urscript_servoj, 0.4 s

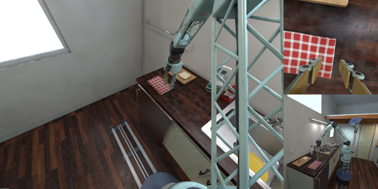R joints -17 45 98 -1 38 56, 801 233 251, -2 -1 -100, -62 -79 2, 56. Torso joints 220. Base. Head 19 48. Camera 55 236 907, 63 21 -75, 32 -95 0
servoj([-0.2966, 0.7839, 1.7072, -0.0143, 0.6701, 0.9715])
rq_move(173)
set_torso([0.220])
set_base([0.000, 0.000, 0.0000])
set_head([0.3294, 0.8445])

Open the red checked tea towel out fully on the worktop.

servoj([-0.3070, 0.7982, 1.6944, 0.0000, 0.6502, 0.9701])
set_base([0.000, 0.000, -0.0001])
